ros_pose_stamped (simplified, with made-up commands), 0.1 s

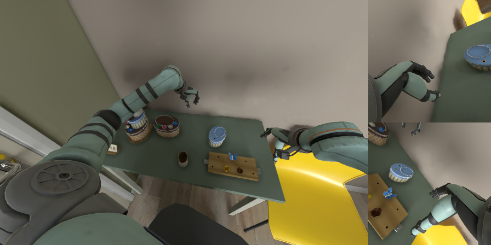R 471 -114 174, 1 0 -100, 90 43 1, 81, tips 13 -11 103, 18 88 105, 3 89 106. L 582 246 174, 0 0 -100, -90 43 0, 32, tips 13 -17 105, 20 -61 105, 5 -62 105. Base. Head 27 42. Camera 127 38 581, 59 34 -74, 45 -89 -5
right_pose: {position: {x: 0.4715, y: -0.1142, z: 0.1737}, orientation: {x: 0.534, y: 0.846, z: 0.002, w: 0.004}}
right_gripper: {position: 0.0806}
right_thumb: {thumb_x: 0.0129, thumb_y: -0.0106, thumb_z: 0.1032}
right_index: {index_x: 0.0177, index_y: 0.0878, index_z: 0.1047}
right_middle: {middle_x: 0.0033, middle_y: 0.0892, middle_z: 0.1056}
left_pose: {position: {x: 0.5825, y: 0.2455, z: 0.1738}, orientation: {x: -0.536, y: 0.844, z: -0.001, w: 0.000}}
left_gripper: {position: 0.0320}
left_thumb: {thumb_x: 0.0127, thumb_y: -0.0168, thumb_z: 0.1047}
left_index: {index_x: 0.0202, index_y: -0.0611, index_z: 0.1051}
left_middle: {middle_x: 0.0051, middle_y: -0.0617, middle_z: 0.1051}
base: {forward: 0.0000, left: 0.0000, turn_left: 0.000}
head: {pan: 0.471, tilt: 0.727}

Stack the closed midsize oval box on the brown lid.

right_pose: {position: {x: 0.4715, y: -0.1143, z: 0.1737}, orientation: {x: 0.534, y: 0.846, z: 0.002, w: 0.004}}
right_thumb: {thumb_x: 0.0129, thumb_y: -0.0106, thumb_z: 0.1033}
right_index: {index_x: 0.0177, index_y: 0.0884, index_z: 0.1047}
right_middle: {middle_x: 0.0033, middle_y: 0.0893, middle_z: 0.1056}
left_pose: {position: {x: 0.5814, y: 0.2392, z: 0.1711}, orientation: {x: -0.536, y: 0.844, z: 0.000, w: 0.001}}
left_gripper: {position: 0.0393}
left_thumb: {thumb_x: 0.0127, thumb_y: -0.0108, thumb_z: 0.1047}
left_index: {index_x: 0.0202, index_y: -0.0671, index_z: 0.1051}
left_middle: {middle_x: 0.0051, middle_y: -0.0677, middle_z: 0.1051}
base: {forward: 0.0000, left: -0.0001, turn_left: 0.000}
head: {pan: 0.470, tilt: 0.727}
